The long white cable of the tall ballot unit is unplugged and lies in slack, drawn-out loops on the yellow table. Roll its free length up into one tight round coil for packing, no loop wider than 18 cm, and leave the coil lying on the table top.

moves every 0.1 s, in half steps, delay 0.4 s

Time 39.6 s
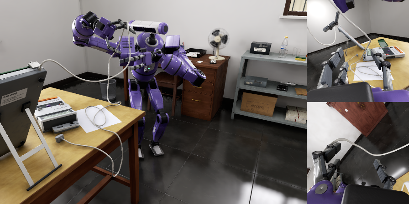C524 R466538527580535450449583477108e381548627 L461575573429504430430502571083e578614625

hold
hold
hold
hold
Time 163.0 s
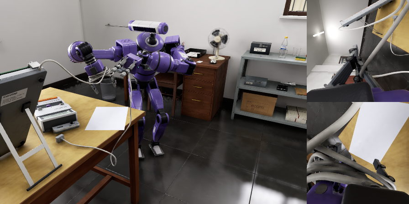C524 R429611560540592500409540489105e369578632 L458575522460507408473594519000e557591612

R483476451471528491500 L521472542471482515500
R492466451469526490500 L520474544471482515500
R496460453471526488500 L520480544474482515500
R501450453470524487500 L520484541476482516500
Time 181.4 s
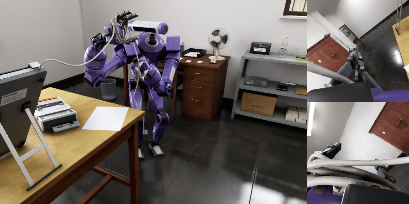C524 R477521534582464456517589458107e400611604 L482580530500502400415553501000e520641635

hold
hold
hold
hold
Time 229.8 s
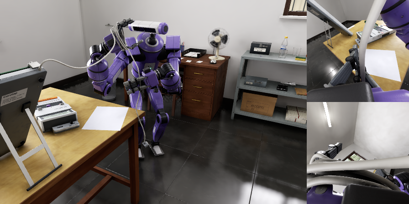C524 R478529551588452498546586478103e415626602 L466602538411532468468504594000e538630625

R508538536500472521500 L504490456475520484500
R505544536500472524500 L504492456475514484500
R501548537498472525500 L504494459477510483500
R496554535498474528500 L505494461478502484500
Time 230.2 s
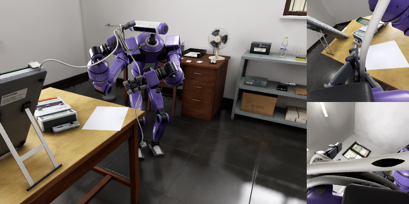C524 R480534558590459516543589486103e417625601 L468599530409538483490521597000e539611615

R494556532499476533500 L504496462480496486500
R491558529499480535500 L505496463482492486500
R487560528498482537500 L506490468484490488500
R483564523498484537500e467474505 L510490472484486488500
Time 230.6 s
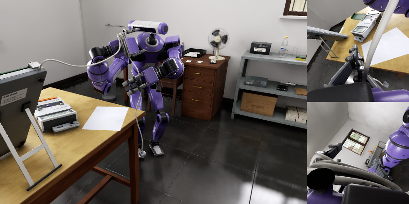C524 R481544566590474535530595494103e416622600 L468597520412546487507539592000e535586610

R481566517496488538500 L513490475484484488500
R476566516496492538500 L513488478485484489500
R472566514496494541500 L512486484485482492500
R470566508495498542500 L512484489486482491500
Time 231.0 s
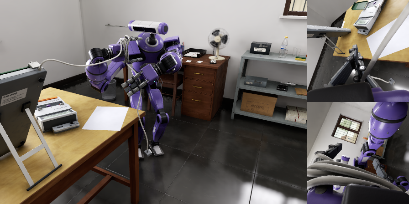C524 R479557572586496550508600495103e411618600 L469595513418552476507550586000e532576610

R469566504493502541500e452466518 L515484490488482492500
R466564501492506539500e434452529 L514482495489480494500
R463562498492508539500e428438534 L511482501489480494500
R461560492489512539500e431430537 L510480505490480495500
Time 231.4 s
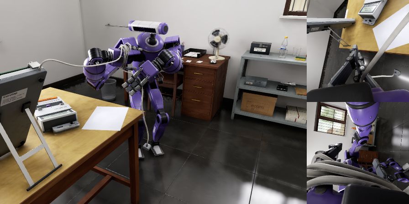C524 R474572576579520557482598491102e405613601 L471592508427555459501560580000e536587610

R458558486488516538500e439438540 L511478506490480495500
R459554483488518535500e447436539 L509480510492482497500
R457552482487520533500e452442540 L508478515492482499500
R456548477484524533500e458454540 L510480518492482499500
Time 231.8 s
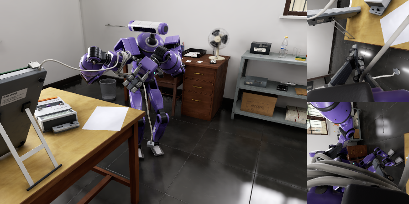C524 R467585575570545555455588486102e394604605 L473589507439555443494568573000e540595611

R456542472482524532500e467464535 L506476522490482501500
R457536469481526527500e468464536 L506478524491482502500
R457532466480528523500e468464539 L503478527491484502500
R457526463479530521500e469460541 L501478528490486504500
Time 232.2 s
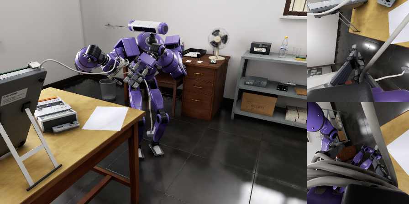C524 R459597572561566544433572484102e383591612 L474584510450551430485575565000e542600612

R460520461478530517500 L502480530490486506500
R463514458475530514500e473468539 L505480530490486506500
R464508457475532511500e476482537 L499482533490486506500
R465500454475532508500 L499480533488486505500
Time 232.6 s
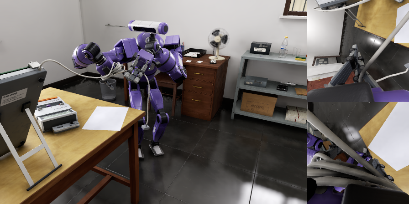C524 R450605566551582524417555488101e378583619 L474579515461545420477580556000e543605613

R466494453476532506500 L502480536488486505500
R470490451473532503500 L505484536488486508500
R475484453472530498500 L502486536488484508500
R476478455472530495500 L501488534488484508500
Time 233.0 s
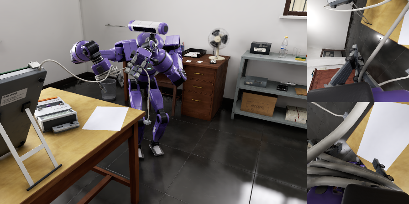C524 R442608557543590500410543498101e373577626 L474576522469535412468584545000e542610615

R480472453472528493500 L501488534487484509500
R484464455472526490500 L505490533487484509500
R490460458471526488500 L504494531488484508500
R492456461471524485500 L502494530490482509500
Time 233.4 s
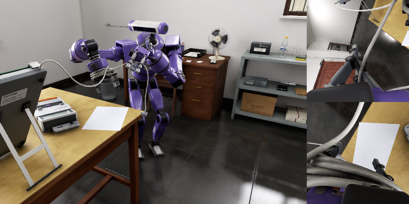C524 R435606548537589474409541510101e369578631 L474572529479525406460586532000e540615617

R494452463471520483500 L504498531492484509500
R498448464474518480500 L504502529494486511500
R503444468473518478500 L504506526496486511500
R508438469472514477500 L504512523501486513500
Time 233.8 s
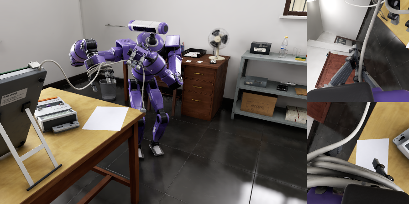C524 R432599538535579449415549518101e368585633 L475570536490514402452586517000e537619619

R510438472472512474500 L501514523503490513500
R513436475475510472500 L500518518508494515500
R517434480476506470500 L499520514510496515500
R519432483475502469500 L498524513513500515500
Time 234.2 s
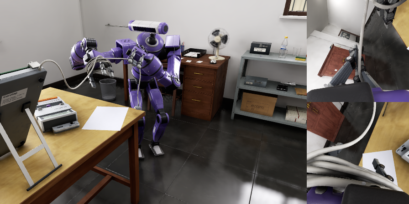C524 R432588530536561430426565518101e368591634 L475570542501509400444582507000e533623621

R524432484475500469500 L495528510516504515500
R528432489478496469500 L493530507519510515500
R530432495479494468500 L490530504522514516500
R531434499479490468500 L489532502522518516500
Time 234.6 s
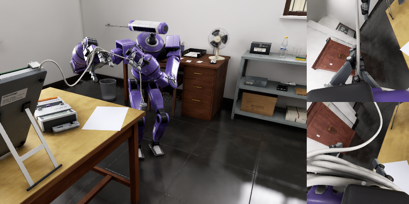C524 R435574525540539417441580509101e369598632 L475574546506514401435575507000e528626623

R534436502481488469500 L486532499522522516500
R535440504482486471500 L485530498523524514500
R535442506483484472500 L485528498523526514500
R533448511486482475500 L485528498520530514500
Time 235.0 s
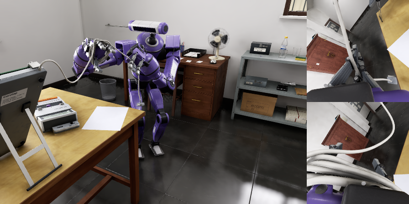C524 R440559522548513413461592493101e373605629 L474580548497528404427565521000e524628626

R535452515487480477500 L486526496519532513500
R534456518490478480500 L486522493519532513500
R533462516491478481500 L486518493518532511500
R533464519491476481500 L485518495515532511500
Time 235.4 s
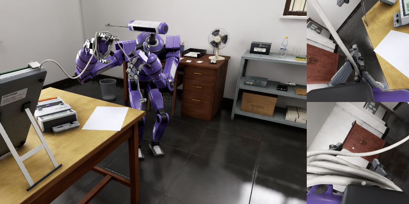C524 R448546523557490418483596476101e379612624 L470586547477543413426551544000e523630627

R535468522491474481500 L486516493515534511500
R534470523491474484500 L489514491513536512500
R532476525494476487500 L492510491509532510500
R520486517496484493500 L496506493505520506500
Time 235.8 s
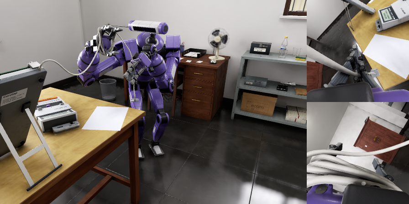C524 R455537527565473429503594467101e385615619 L467591546454552428435536567000e524630627

R507494507 L499500499
hold
hold
hold
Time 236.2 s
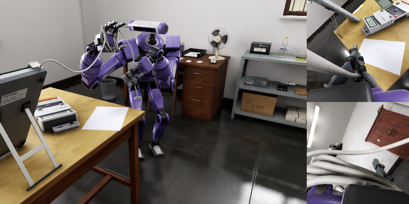C524 R462530532573460444522591463101e393620614 L465595544434553447452524584000e526628625

hold
L499502499
hold
L500502500
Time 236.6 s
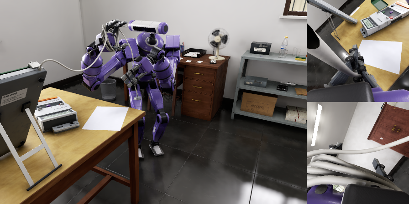C524 R463530533574459447523590463101e395621613 L464594544432553450455523586000e526627624

hold
hold
hold
hold
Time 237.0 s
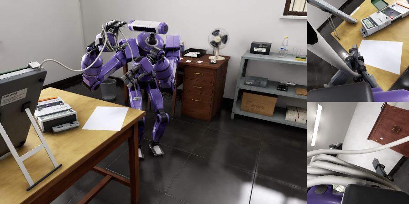C524 R463530533574459447523590463101e395621613 L464595544432553450454523586000e526627624

hold
hold
hold
hold
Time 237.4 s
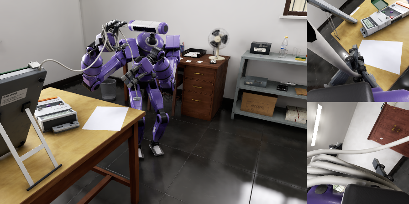C524 R463530533574459447523590463101e395621613 L464595544432553450454523586000e526627625

hold
hold
hold
R500500503503496500500 L500500506502510509540
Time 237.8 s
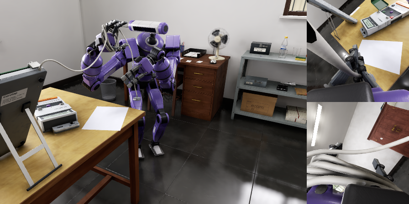C524 R463530533574459446523590463101e395621613 L464595544432553450454523586000e526627625

R498500507504494502500 L501498510505520517540
R498504513504492504500 L502498514506524519540
R497504521504488507500 L503498521504526520540
R495506528505484509500 L508502533506528522540
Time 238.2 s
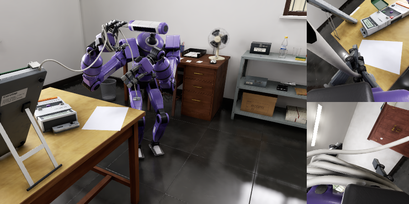C524 R463530533574459446523590463101e395621613 L464595544432553450454523586000e526627625

R495508531508480509500 L513504542506528522540e496524514
R495510531508480509500 L515504551506528522537
R495510531505480509500 L515504556507528523500
R495508531505482509500 L518506559506528524500
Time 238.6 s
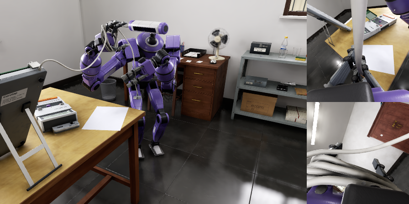C524 R463531535578462450523591466101e394621613 L464594547418545464467515593008e527629625

R495508531506482510500 L518506559504530523500e522528518
R495508531506480510500 L518506559506530522500e532526515
R495508531508480509500 L518506554513526521500e532524515
R494510529508480509500 L511506533549510510500e516514510
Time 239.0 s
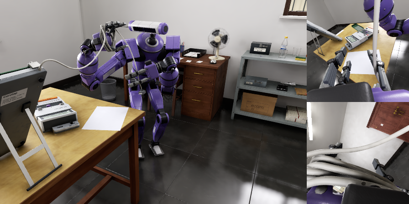C524 R461533542586469460522594474101e393620614 L468595558406531484486506599063e527635629

R494508529505480509500 L502502511588496497500e503502503
R494508529505482509500 L499500501604490491500e517500498
R495508531506482510500 L500500500607488491500
R497508532506480510500 L503500500607486491500
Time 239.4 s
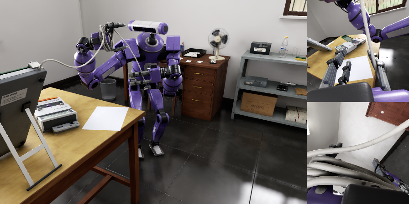C524 R460535549593476472519596481101e391618614 L471597570401515505505500600063e532641633

R494508529505482509500 L499500501605486489500
R496506517504488504500 L499500501605488490500
R500502506 L500500500605488490500
R501500501500498503500 L500500500605486490500
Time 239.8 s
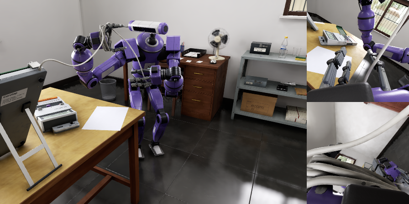C524 R459537556597483484515598487102e390616614 L472597572401513508498433575063e534641633

L500498500607486491500
L500498500607486491500e511502501
L499504499601488491500
L490524504576490492500
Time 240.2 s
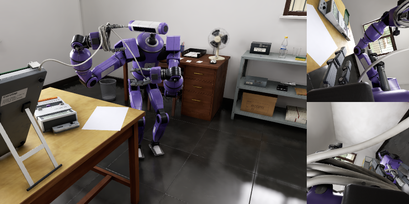C524 R458538560599486492513599491102e390615614 L472597572401513509487401503063e533641633

L475544508549494494500
L472554511537494497500
L475558508536494498500
L477564507538492498500
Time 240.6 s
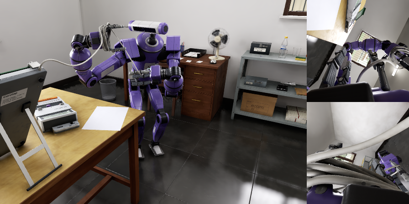C524 R458538560599487492512599491101e390614613 L471597572401513509485430430064e534641633

L480566504538492498500
L494556500530494500500
hold
L515534492517494501500
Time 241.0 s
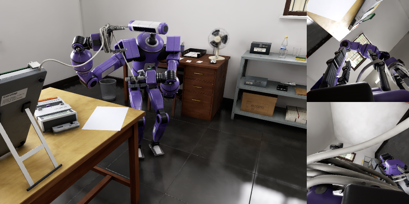C524 R459540559599487492512599489098e390616614 L464604575401513510485453413065e530645637

hold
R488472508509498508500
hold
L513526494
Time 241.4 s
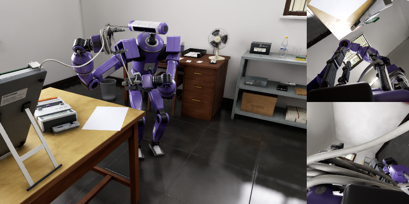C524 R460542559598484492515598487096e392619614 L460609576402514510485463408064e528647640

L506510495
L497490497
L492474499
L487466501
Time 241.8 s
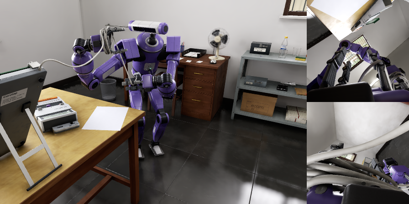C524 R459541559598484492515598487096e392619614 L460610576402515510485463408063e528647640

L487462501
L489466502
L493480504
L497492503
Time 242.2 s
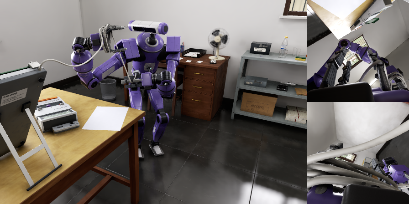C524 R458539559598484492515598488099e391617614 L458605576402515509486466407063e527646639

hold
hold
hold
hold
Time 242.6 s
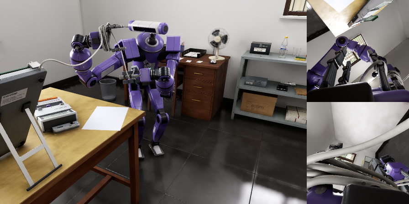C524 R458538560599487492512599491101e390614613 L456599577401513508488469406063e525644637

hold
R500500500
L500498500
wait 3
L497496500486502502500
L494490500470504502500
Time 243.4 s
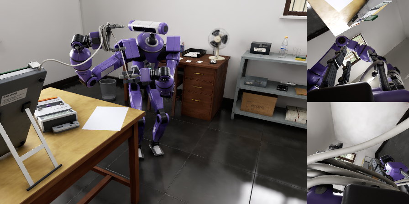C524 R458538560599487492512599491101e389614613 L456599577401513508488469406063e525644637

L493484498463504503500
L496482496464504505527
L503484495469504504500
L514484495474504501500
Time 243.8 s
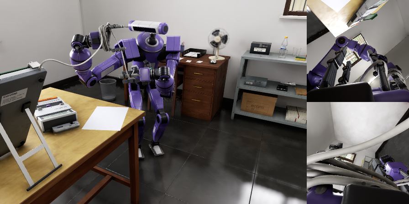C524 R458538560599487492512599491101e389614613 L456598577401513509487462408063e525644637

L531482496484502500500
L543482497497500500500
L551480497508498501500
L554480498516498500500
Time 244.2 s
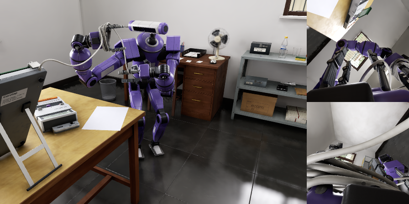C524 R458538560599487492512599491101e390614613 L456594576401512508486440421064e526642635

L545484500521498497500
L535486501524498497500
L520492501516498500500
hold
